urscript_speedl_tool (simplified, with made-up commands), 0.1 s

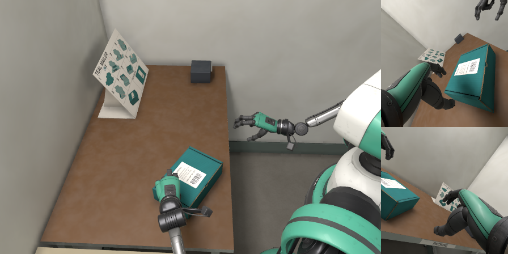R 197 886 854, -69 70 19, -67 -72 21, 73, tips 15 3 124, 24 90 125, 7 91 125, -10 40 66, -22 39 59. L -80 884 578, -13 90 43, 6 44 -90, 73, tips 15 -3 124, 24 -91 125, 6 -91 125, -10 -40 66, -21 -39 60. Base. Camera 1028, -1 71 71, 100 2 0

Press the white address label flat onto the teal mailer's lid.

right: speedl(in_tool([0.000, 0.000, 0.000, 0.00, 0.00, 0.00]), a=5)
right: rq_move(61)
right: set_thumb([0.000, 0.000, 0.000])
right: set_index([0.000, 0.000, 0.000])
right: set_middle([0.000, 0.000, 0.000])
right: set_ring([0.000, 0.000, 0.000])
right: set_little([0.000, 0.000, 0.000])
left: speedl(in_tool([-0.050, 0.114, -0.058, 0.39, -0.25, -0.54]), a=5)
left: rq_move(62)
left: set_thumb([0.000, 0.000, 0.000])
left: set_index([0.000, 0.000, 0.000])
left: set_middle([0.000, 0.000, 0.000])
left: set_ring([0.000, 0.000, 0.000])
left: set_little([0.000, 0.000, 0.000])
set_base([0.000, 0.000, 0.00])
